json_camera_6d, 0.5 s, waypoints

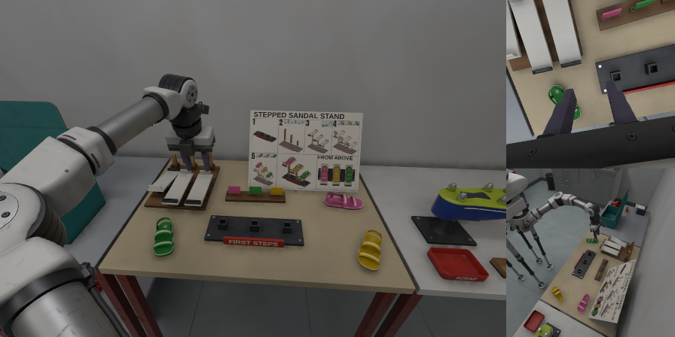R -154 -7 674, 3 70 71, 100 4 -7, 41. Base. Camera 591, 0 -83 -55
{"arm": {"position": [-0.154, -0.007, 0.674], "rotation": [0.075, -0.709, 0.702, 0.997, 0.036, -0.071], "gripper": 0.041}, "base": [0.000, 0.000, 0.000]}

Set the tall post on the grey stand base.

{"arm": {"position": [-0.154, -0.007, 0.675], "rotation": [0.075, -0.708, 0.703, 0.997, 0.035, -0.072], "gripper": 0.041}, "base": [0.131, 0.053, 0.000]}
